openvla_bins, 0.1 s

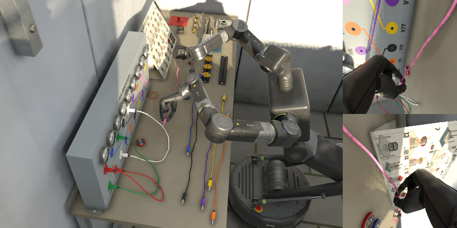R 50 -334 1888, 8 -8 99, -99 -12 7, 2, tips 14 35 124, 16 60 125, 6 44 65, -9 41 58, -21 40 52. L -29 23 1542, -19 98 -6, 98 18 -11, 3, tips 14 -34 125, 16 -58 125, 7 -45 62, -10 -43 56, -22 -42 51. Base. Camera 1182, 0 -71 -71

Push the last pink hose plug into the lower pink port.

127 118 114 127 125 123 0 128 128 128 128 128 128 128 128 128 128 128 128 128 128 128 130 114 116 129 133 131 0 128 128 128 128 128 128 128 128 128 128 128 128 128 128 128 128 128 128
